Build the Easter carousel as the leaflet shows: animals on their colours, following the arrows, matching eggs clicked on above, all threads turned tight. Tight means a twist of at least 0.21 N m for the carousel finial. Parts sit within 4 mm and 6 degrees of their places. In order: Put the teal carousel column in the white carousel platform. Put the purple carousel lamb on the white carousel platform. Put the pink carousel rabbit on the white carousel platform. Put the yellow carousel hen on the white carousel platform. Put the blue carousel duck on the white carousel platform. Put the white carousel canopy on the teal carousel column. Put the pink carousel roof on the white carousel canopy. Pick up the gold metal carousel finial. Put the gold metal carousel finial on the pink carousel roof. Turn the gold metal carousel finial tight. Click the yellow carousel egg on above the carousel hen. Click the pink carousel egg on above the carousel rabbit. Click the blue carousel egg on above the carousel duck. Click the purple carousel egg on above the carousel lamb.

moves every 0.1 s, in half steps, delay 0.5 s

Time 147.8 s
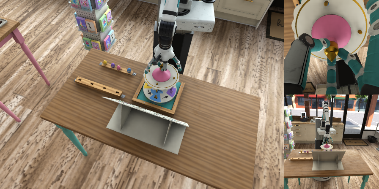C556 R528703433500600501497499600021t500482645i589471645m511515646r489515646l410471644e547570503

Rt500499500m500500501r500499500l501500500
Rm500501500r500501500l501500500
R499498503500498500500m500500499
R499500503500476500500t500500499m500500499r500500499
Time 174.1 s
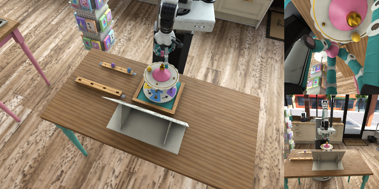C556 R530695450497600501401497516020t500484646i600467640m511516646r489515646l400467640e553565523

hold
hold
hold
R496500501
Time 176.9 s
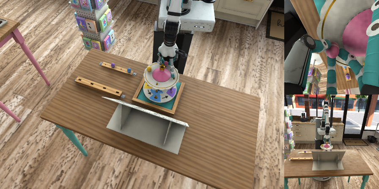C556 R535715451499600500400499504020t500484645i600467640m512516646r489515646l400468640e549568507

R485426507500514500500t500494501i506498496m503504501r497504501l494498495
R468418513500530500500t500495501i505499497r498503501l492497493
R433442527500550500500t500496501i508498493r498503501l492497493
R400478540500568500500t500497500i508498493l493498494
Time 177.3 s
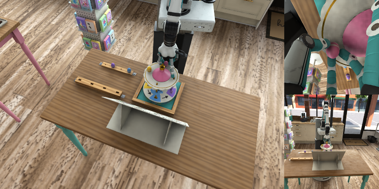C556 R535715451499600500400499504025t500482645i600467640m513518646r488517646l400467640e549568507

R384518543500582500500i508497493
R386548543500586500500t500499500
R393570540500584500500i506498494
R400582540500576500500i503499497l499499499
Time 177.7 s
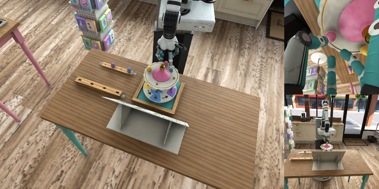C556 R532701452499600500401499515034t500475646i603466637m515521646r485520646l395466636e552566520

R405590538501556502500
R411594536501536502500i503499497
R420600531501518502500
R429600528
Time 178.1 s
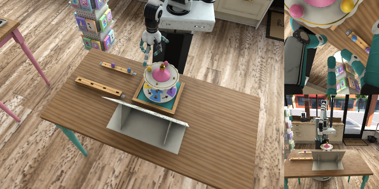C556 R510703460500600500424500565038t500473646i610464632m516522647r484522647l388464630e548566519

R449588523
R467568515
R486540509
hold
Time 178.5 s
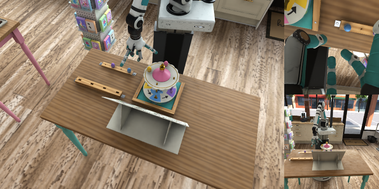C556 R489721468501600500459501591039t500472646i611464631m516522647r484522647l387463629e529573505

R503500501
hold
hold
hold
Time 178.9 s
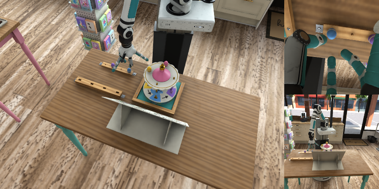C556 R478740473501600500461500592039t500472646i612464630m516522647r484522647l387463629e510584497

R503500501
hold
R503498501
hold
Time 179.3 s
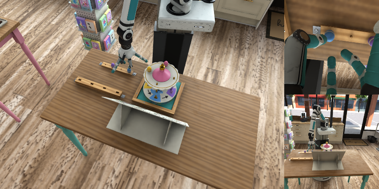C556 R477742473500600500461500592039t500472646i612464630m516522647r484522647l387463629e509585496

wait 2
R506526498
R506554494t500501500i501500499m499499500r501499500
R504560494t500505500m497496500r503496500
R501548497t500508500m495493500r505493500
R503528501t500510500m494491500r503496500
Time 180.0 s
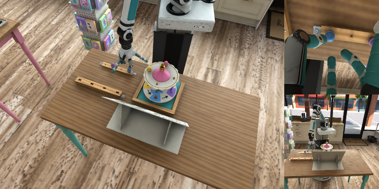C556 R477742473500600500461500592039t500472646i612464630m516522647r484522647l387463629e509585496

Rt500505500m497495500r503495500
Rr503496500
Rt500507496i501500499m495494496r504494497l502501502
Rt500515491i498501502m491488491r508490492l506502505
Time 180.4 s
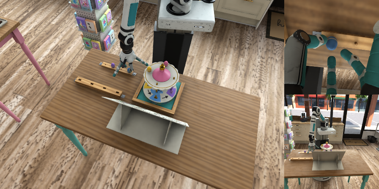C556 R478751472500600500461500592036t500474646i611464631m515521647r485521647l387463629e504591491

Ri495502505r508490492
R501498502t500515492i493502505m492488492r508490493l506502505
Ri493502505m492488493l506502505
Ri494502505l506502505
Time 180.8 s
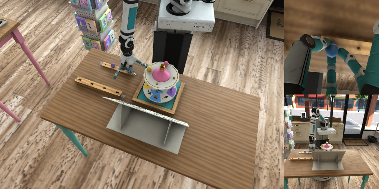C556 R478754472500600500461500592023t500481647i611464631m512516648r488516648l387463629e502594490

Ri493502504l506502504
R501494502i493502504l506502504
R501476502l506502504
R502454499i495502503l507502504
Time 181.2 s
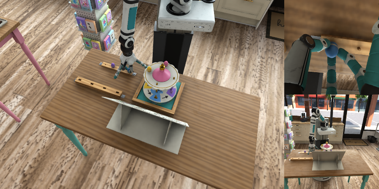C556 R478754472500600500461500592020t500482646i605466636m510515646r489515646l393465634e502594490

R508428493500498500500i494502503
R516410484500496500500
R527398468500492500500t500516491m492486492r508489493l504501502
R538398456500488500500t500518490m491485491r509487492l504502502
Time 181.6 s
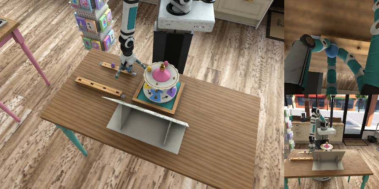C556 R478754472500600500461500592020t500482646i597469641m511515647r490515646l400467640e502594490

R543400446500486500500t500520488m490484489r510486491
R547406440502484499500t500520487m489483488r510485490
R550410435501484497500i499500500
R553416432499482498500
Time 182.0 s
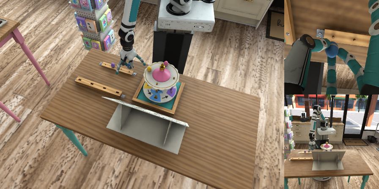C556 R480740470500600500460500592020t500482646i591471644m511515647r490515646l407469643e512584496

R556420427499482498500
R557424424499482498500
R559430419499482498500
R563440418499482498500
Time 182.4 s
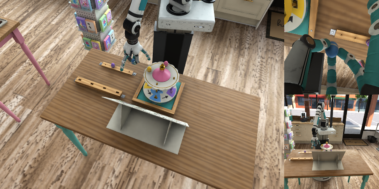C556 R489718458499600500451499587020t500483646i590471645m511515646r490515646l410471645e530573502

R566456413499484498500
R565480411499484498500
R555526425499486498500
R540566444500490500500
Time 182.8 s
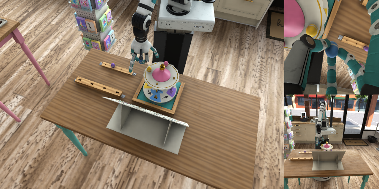C556 R500701443499600500440499580019t500483646i589471645m511515646r490515646l411471645e540569507

R521576470500494500500
R508562491
R501534502
R499510504497500499500t500518490m491484490r509487492l501500500
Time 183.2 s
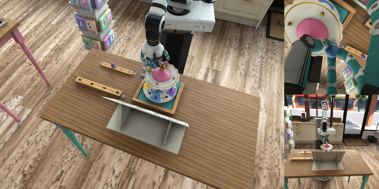C556 R515692424499600500430499572019t500483646i589471645m511515646r490515646l411471645e544570502

R499500503t500514492m493487492r507490494
hold
hold
hold
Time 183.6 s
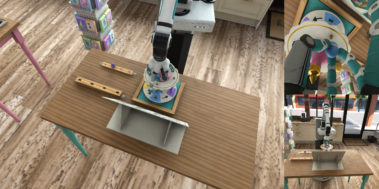C556 R521706416499600501427499568019t500483646i589471645m511515646r490515646l411471645e543576489

hold
R497498503
hold
hold
hold
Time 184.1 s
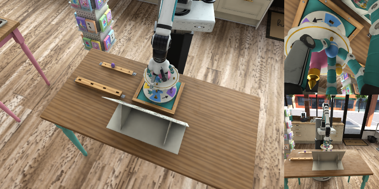C556 R521707416500600500427500568020t500482646i589471645m511515646r490515646l412471645e542576488

R501508504t501519488m490484489r509486491l499500500
R501518504t501520488m490483489
R501526504r510485490
R499526503m489482488
R499524503
R499524503
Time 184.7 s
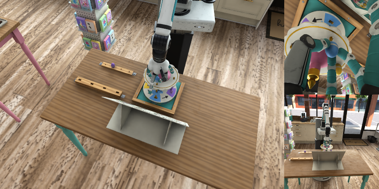C556 R520707416500600500427500568020t500482646i589471645m511515646r490515646l412471645e542576488

R501520502
R501516502
R499516503t501523485m488481486r511483488
Rt501526483m487479485r513481487
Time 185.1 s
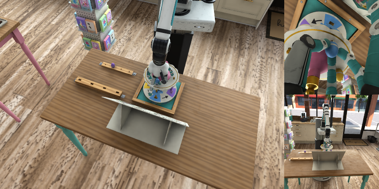C556 R521713416500600500427500568019t500483646i589471645m511514646r490514646l411471645e541578486

R499514503t500528480m484478482r515479483
hold
R501512504t500521486m488483488r512483488
R501506504t500507497m496494497r504494497
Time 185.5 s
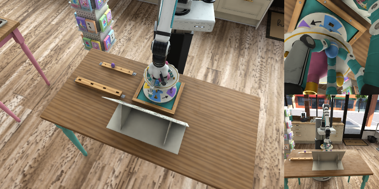C556 R521716416500600500427500568019t500483646i589471645m511514646r490514646l411471645e541579483

R499500503t500499500m500499500r500500501
R499500503m501500500r499500500
Rt500499500r500500499
Rm500500499r500500499
R501496502t500497500i502499499m502502500r498502500l498499499
R501476502t500494500i509497495m504505500r496505500l491497495
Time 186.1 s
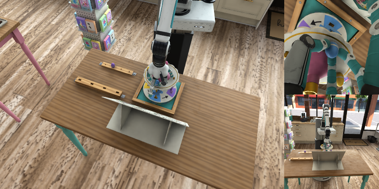C556 R521715416500600500427500568020t500482646i589471645m511515646r490515646l411471645e541579484

R497454505t500497500i511496494m502502500r498502500l488496493
R488434515497502499500t500496500i512496493m502503500r498503500l487496492
R472426529492506496500t500497500i511497493m502503500r498503500l488496491
R444442554480512490500i510497493l490496492
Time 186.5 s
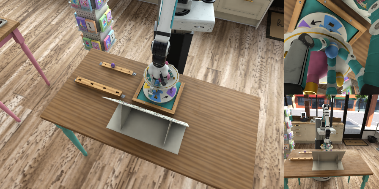C556 R521716416500600500427500568024t500480646i589471645m512516646r489516646l411471645e541579484

R422470577470516485500i509497493m501502500l492497493
R415494581465518484500i506498495
R422508575466520486500i504499496l497499497
R431518570470520491500
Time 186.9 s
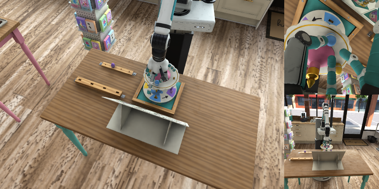C556 R519705418500600499427501569033t500475646i601467638m515520647r486520646l398467638e542576489

R434522567473522494500
R429530570477524495500
R420536577480528496500
R417542580489530499500
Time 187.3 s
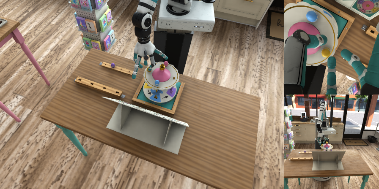C556 R504700432509597476437525574038t500473646i611464631m516522647r484522646l389464630e540569507

R417544580503532501500
R420548577515530501500
R423550572525528500500
R434548560529524499500
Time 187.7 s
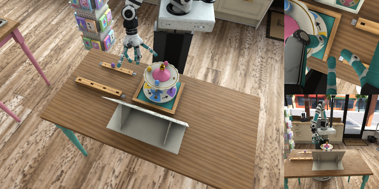C556 R488705446508589456453543577038t500473646i612464629m516522647r484522646l388463629e535569513

R443542549531520498500
R451542542531516498500
R454544539531514498500
R453554537530514496500
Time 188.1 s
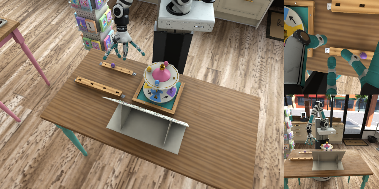C556 R470715464499591458472540587038t500473646i613464629m516522647r484522646l388463629e523572514

R455564536530512494500
R467566526524508496500
R480558515516506499500
R494534506
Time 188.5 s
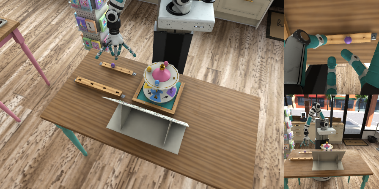C556 R458725475497598479486521597038t500473646i613464629m516522647r484522646l388463629e513578511

R501510502504500501500
hold
hold
hold
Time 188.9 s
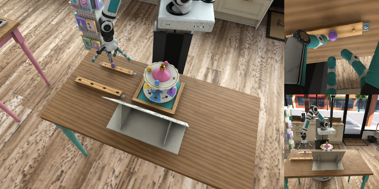C556 R450739483500600497494503600038t500473646i613464629m516522647r484522646l388463629e500588506

hold
R502498499
R504498499
hold
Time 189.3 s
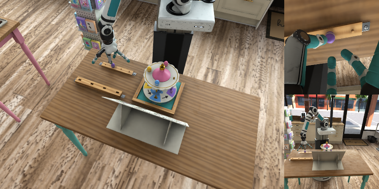C556 R449742483500600500495500600038t500473646i613464629m516522647r484522646l388463629e497591504

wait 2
R504526501
R506552500t500501500m499499500r500499500
R506558498t500504500m497496500r502496500
R502546499t500508500m495493500r504494500
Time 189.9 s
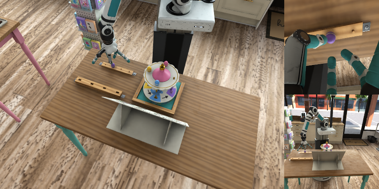C556 R450742483500600500495500600038t500473646i613464629m516522647r484522646l388463629e497591504

R503526501t500510500m494491500r506492500
Rt500502499i500500501m498497499r502498499l500500501
Rt500509495i498500502m494493495r505493496l502501502
Rt500516490i495501505m491488491r509488492l505502504
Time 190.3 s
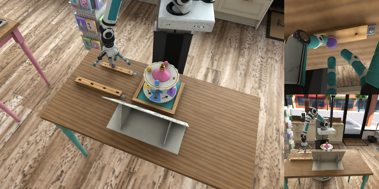C556 R450749483500600500495500600037t500474646i613464629m516522647r484522646l388463629e494595502

Rt500519489i494502505m489486490r510486491l506502505
Ri494502505l506502505
Ri494502505l506502505
Ri494502505l506502505
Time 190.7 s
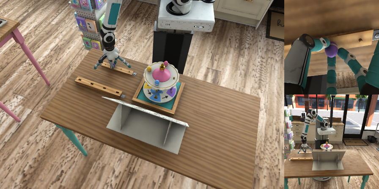C556 R450754483500600500495500600023t500480646i613464629m512516647r488516646l387463629e491599501

Ri494502504l506502504
Ri494502504l506502504
R501494502i495502503m490486491l506502504
R503474501i494502504l507502504
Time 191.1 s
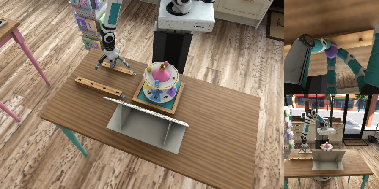C556 R451754483500600500495500600020t500483645i606465635m511514645r489515645l394466635e491599501

R509450501r510486491l507502504
R530428496500496500500
R557416494500490500500l505502502
R576410487500484500500
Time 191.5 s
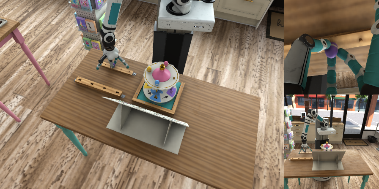C556 R451754483500600500495500600020t500483645i599468640m511514645r489515645l401468640e491599501

R589410481500478500500
R594412477499474498500
R596416472499470498500
R596420466499468498500
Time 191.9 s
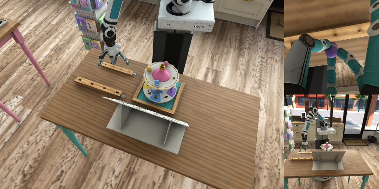C556 R455742482500600500493500600020t500483645i594469643m511514646r489515645l408470644e497592503

R597422461499464498500
R595426457501462497500
R597428455501462497500
R597432449499462498500
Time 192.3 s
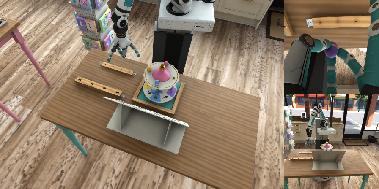C556 R473723478499600500476500597020t500483645i594470644m511514646r489515645l412471645e517577507

R597436442499460498500
R596444434499460498500
R594450428499462498500
R594458422499464498500
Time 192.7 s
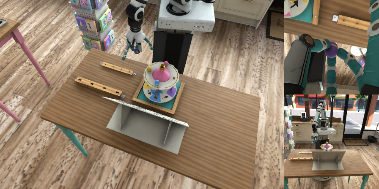C556 R491709470499600500454500589020t500483645i594470644m511514646r489515645l411471645e539568515

R593468418499466496500
R589488413499468496500
R583510409499472498500
R571544415499476498500
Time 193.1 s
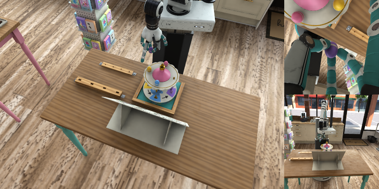C556 R515694456499600500428499570020t500483645i594470644m511514646r489515645l411471645e552565524

R552572430499480498500
R530578456499486498500
R513568481
R501540496
